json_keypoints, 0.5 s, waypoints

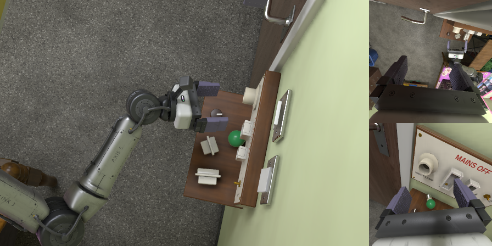R 582 -20 198, 94 25 -22, 33 -82 47, 94. L 607 165 512, 0 0 -100, 0 -100 0, 94. Camera 570 -274 1393, -4 17 -99, 98 21 -1
{"right": {"points": [469.4, -49.6, 224.8, 563.6, 27.2, 171.2, 601.2, -66.3, 224.4]}, "left": {"points": [606.6, 165.1, 631.6, 606.6, 108.0, 511.7, 606.6, 222.0, 511.6]}}

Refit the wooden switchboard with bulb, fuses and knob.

{"right": {"points": [429.6, -56.0, 188.0, 530.4, 4.4, 126.0, 537.2, -109.3, 131.2]}, "left": {"points": [606.7, 165.2, 631.3, 606.8, 108.1, 511.4, 606.7, 222.1, 511.3]}}
